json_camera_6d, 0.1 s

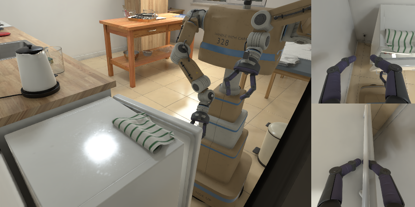R 194 183 1032, -29 95 -15, 91 22 -35, 1, tips 0 -13 144, 0 5 145. L 301 -35 775, -43 89 -13, -80 -31 51, 34, tips 0 26 146, 0 -25 147. Base. Camera 1409, 2 -86 -51
{"right": {"position": [0.194, 0.183, 1.032], "rotation": [0.293, 0.239, 0.926, 0.912, 0.223, -0.346], "gripper": 0.001, "thumb": [0.000, -0.013, 0.144], "index": [0.000, 0.005, 0.145]}, "left": {"position": [0.301, -0.035, 0.775], "rotation": [-0.412, -0.324, -0.852, -0.804, -0.311, 0.507], "gripper": 0.034, "thumb": [0.000, 0.026, 0.146], "index": [0.000, -0.025, 0.147]}, "base": [0.000, 0.000, 0.000]}

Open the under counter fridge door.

{"right": {"position": [0.195, 0.183, 1.032], "rotation": [0.292, 0.238, 0.926, 0.912, 0.223, -0.345], "gripper": 0.000, "thumb": [0.000, 0.007, 0.133], "index": [0.000, -0.023, 0.125]}, "left": {"position": [0.302, -0.035, 0.774], "rotation": [-0.411, -0.325, -0.852, -0.804, -0.312, 0.507], "gripper": 0.034, "thumb": [0.000, 0.025, 0.146], "index": [0.000, -0.026, 0.147]}, "base": [-0.009, -0.001, -0.003]}
